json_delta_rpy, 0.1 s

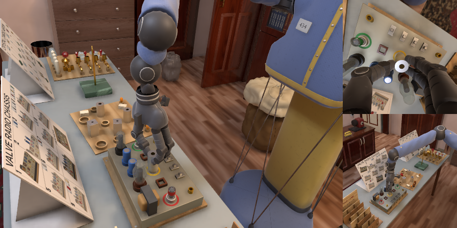R 833 85 119, -7 9 -99, -39 91 11, 19, tips 0 -20 175, 15 21 178, -15 22 178. Base. Camera 1089 616 651, -42 -72 -55, -89 46 8

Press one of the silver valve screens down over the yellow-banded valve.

{"arm": {"position": {"x": -0.9, "y": 1.0, "z": -0.6}, "rotation": {"roll": -0.2, "pitch": -0.1, "yaw": 0.0}, "grip": 0.03}}
